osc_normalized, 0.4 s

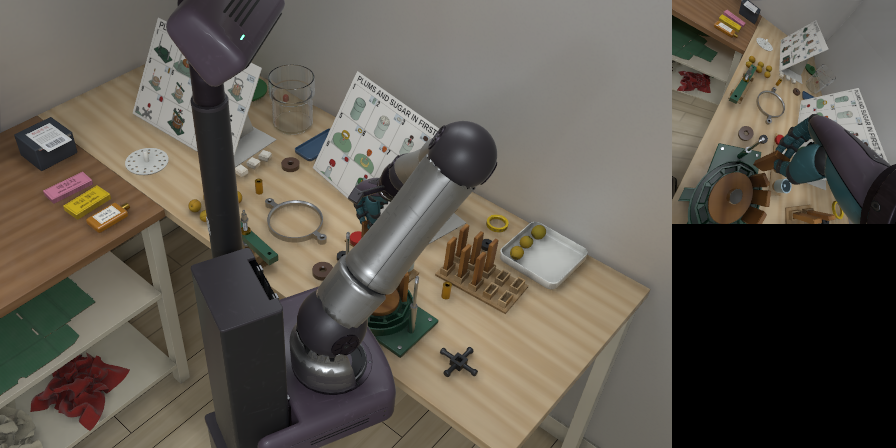R 311 346 235, -1 -2 -100, -6 100 -2, 6, tips 14 36 125, 21 58 125, 3 57 124, -10 40 66, -22 39 59. Base. Camera -295 -740 1391, 32 66 -68, 90 -43 1

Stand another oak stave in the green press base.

[-0.006, -0.030, -0.005, 0.005, 0.014, 0.083, 1.00, 0.000, 0.000, 0.000, 0.000, 0.000, 0.000, 0.000, 0.000, 0.000, 0.000, 0.000, 0.000, 0.000, 0.000, 0.000, 0.000, 0.000, 0.000]
